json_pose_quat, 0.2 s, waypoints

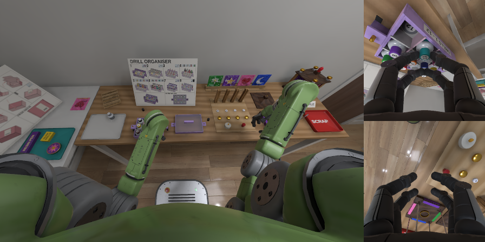R 408 -424 119, 0 0 -100, 88 48 0, 26, tips 18 -21 146, 18 21 147, -18 21 147, -18 -21 147. L 434 180 65, 35 35 -87, -70 71 0, 15, tips 18 16 146, 18 -15 146, -18 -6 143, -18 6 143. Base. Camera 100 -2 685, 53 -1 -85, -2 -100 0
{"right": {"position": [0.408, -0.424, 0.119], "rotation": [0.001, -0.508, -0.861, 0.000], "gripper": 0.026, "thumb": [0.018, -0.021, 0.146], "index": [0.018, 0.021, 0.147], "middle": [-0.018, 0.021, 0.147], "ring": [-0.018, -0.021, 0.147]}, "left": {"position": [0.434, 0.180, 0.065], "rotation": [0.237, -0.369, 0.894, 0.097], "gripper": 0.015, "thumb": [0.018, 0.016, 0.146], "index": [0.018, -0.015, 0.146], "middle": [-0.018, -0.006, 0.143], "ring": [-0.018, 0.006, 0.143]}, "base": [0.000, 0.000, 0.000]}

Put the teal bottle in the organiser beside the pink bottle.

{"right": {"thumb": [0.018, -0.021, 0.147], "index": [0.018, 0.022, 0.147], "middle": [-0.018, 0.022, 0.147]}, "left": {"position": [0.434, 0.181, 0.062], "gripper": 0.000, "thumb": [0.018, 0.004, 0.141], "index": [0.018, 0.002, 0.139], "middle": [-0.018, 0.001, 0.140], "ring": [-0.018, -0.001, 0.140]}}
